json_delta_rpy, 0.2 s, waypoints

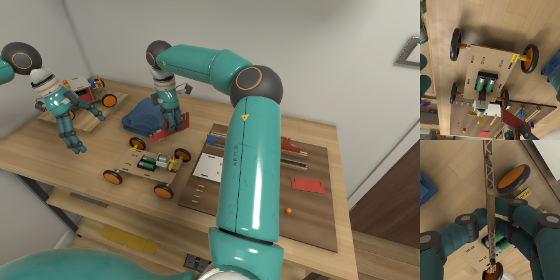R 579 -72 139, -4 -3 -100, -80 -59 5, 0, tips 0 -8 144, 12 7 146, -12 6 146. L 519 159 164, -3 -34 -94, 100 -9 1, 120, tips 0 69 145, 12 -68 146, -12 -68 146. Base. Camera 40 -194 621, 71 -1 -71, 2 -100 3

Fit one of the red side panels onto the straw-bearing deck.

{"right": {"position": {"x": -10.3, "y": 23.7, "z": -1.9}, "rotation": {"roll": -0.2, "pitch": 0.2, "yaw": -15.6}, "thumb": {"thumb_x": 0.0, "thumb_y": 25.6, "thumb_z": -16.4}, "index": {"index_x": 0.0, "index_y": -20.1, "index_z": -11.2}, "middle": {"middle_x": 0.0, "middle_y": -21.2, "middle_z": -11.9}}, "left": {"position": {"x": 0.1, "y": -0.1, "z": 0.3}, "thumb": {"thumb_x": 0.0, "thumb_y": -0.1, "thumb_z": 0.1}, "index": {"index_x": 0.0, "index_y": -0.1, "index_z": -0.4}, "middle": {"middle_x": 0.0, "middle_y": -0.5, "middle_z": -0.2}}, "base": {"forward": 0.0, "left": -0.2, "turn_left": 0.0}}
